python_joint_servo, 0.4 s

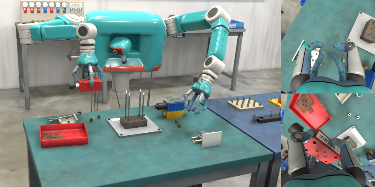R joints 77 56 -60 103 -97 92 142, 497 -212 219, 19 2 -98, -18 98 -1, 84, tips 0 -49 123, 11 0 123, 0 48 122, -54 0 123. L joints 104 51 -131 80 -6 24 -108, 602 218 132, 33 -50 -80, -19 -87 46, 37, tips 0 25 123, 25 0 123, 0 -25 123, -25 0 123. Torso joints 469. Base. Camera 1976 -295 707, -92 19 -34, 19 98 5
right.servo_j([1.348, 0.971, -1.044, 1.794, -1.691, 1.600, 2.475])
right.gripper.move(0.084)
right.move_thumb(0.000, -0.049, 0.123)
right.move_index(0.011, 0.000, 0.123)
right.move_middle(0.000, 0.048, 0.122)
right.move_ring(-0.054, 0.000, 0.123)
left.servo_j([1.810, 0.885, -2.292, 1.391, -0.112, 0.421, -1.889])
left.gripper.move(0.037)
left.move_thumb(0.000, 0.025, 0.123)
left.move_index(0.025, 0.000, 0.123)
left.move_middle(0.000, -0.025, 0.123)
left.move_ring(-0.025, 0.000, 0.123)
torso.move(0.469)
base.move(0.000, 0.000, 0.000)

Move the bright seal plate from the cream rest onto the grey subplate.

right.servo_j([1.352, 0.967, -1.044, 1.789, -1.693, 1.602, 2.475])
right.gripper.move(0.069)
right.move_thumb(0.000, -0.012, 0.113)
right.move_index(-0.028, 0.003, 0.087)
right.move_middle(0.006, -0.006, 0.096)
right.move_ring(-0.007, 0.006, 0.109)
left.servo_j([1.955, 0.829, -2.548, 1.664, -0.010, -0.071, -1.590])
left.move_middle(0.000, -0.026, 0.124)
base.move(-0.001, -0.001, 0.006)
